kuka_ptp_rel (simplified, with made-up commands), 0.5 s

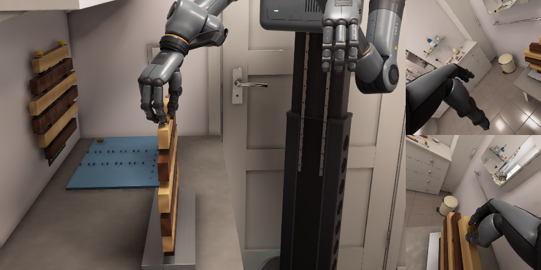R joints 49 25 -44 81 22 -76 53, 701 -75 354, 0 1 -100, 100 -6 0, 17, tips 17 29 124, 25 62 125, 6 64 125, -13 40 62. L joints 21 8 -12 128 -10 -115 30, 509 216 464, 0 0 -100, -94 -33 0, 96, tips 17 13 122, 29 -106 123, 6 -107 125, -18 -107 121. Torso joints 896. Camera 1424 490 627, -79 -51 -33, -54 84 -2

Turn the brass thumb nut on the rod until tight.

R: PTP_REL {A1 9.75, A2 -16.25, A3 1.11, A4 -24.33, A5 -11.24, A6 -22.26, A7 39.86}
R: GRIP(2.3)
R: SET_ring({ring_x -0.1, ring_y 0.0, ring_z -2.8})
L: PTP_REL {A1 -0.22, A2 -0.03, A3 -0.21, A4 0.04, A5 -0.14, A6 0.15, A7 0.10}
SET_torso({t1 1.4})
